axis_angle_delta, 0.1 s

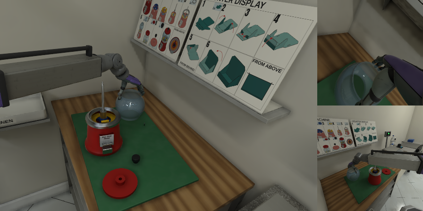R 952 -17 137, 0 0 -100, 96 -28 0, 93, tips 15 -14 120, 21 112 114, 4 110 120, -13 107 119, -29 100 99. Base. Camera 203 -587 646, 76 40 -51, 53 -84 12

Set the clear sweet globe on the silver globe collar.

position: 0.0 0.0 0.0; rotation: 0.89 0.44 -0.12 0.3; thumb: 0.0 1.4 0.3; index: 0.0 -0.5 0.2; middle: 0.0 -0.6 0.2; ring: 0.0 -0.1 0.0; little: 0.0 0.2 -0.1
base: 0.0 0.0 0.0
